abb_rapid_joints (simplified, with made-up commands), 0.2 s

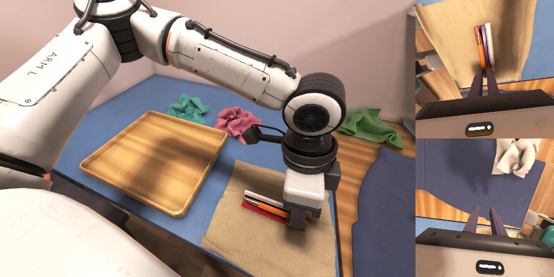R joints 109 45 -94 94 104 -98 -47, 476 -229 111, 0 0 -100, -99 -12 0, 30. L joints 111 19 -104 111 106 -63 4, 371 -31 38, 2 -25 -97, 99 12 -1, 12. Torso joints 202. Base. Head 32 42. Camera 141 44 398, 63 39 -67, 53 -85 0
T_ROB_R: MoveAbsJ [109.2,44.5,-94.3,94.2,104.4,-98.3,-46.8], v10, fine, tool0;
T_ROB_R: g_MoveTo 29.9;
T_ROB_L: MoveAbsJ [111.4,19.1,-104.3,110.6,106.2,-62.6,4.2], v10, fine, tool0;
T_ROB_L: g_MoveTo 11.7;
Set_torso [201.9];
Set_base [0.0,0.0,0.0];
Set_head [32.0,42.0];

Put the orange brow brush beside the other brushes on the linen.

T_ROB_L: MoveAbsJ [111.0,19.1,-104.7,110.6,105.6,-62.2,4.3], v30, fine, tool0;
T_ROB_L: g_MoveTo 7.8;
Set_head [32.1,42.0];
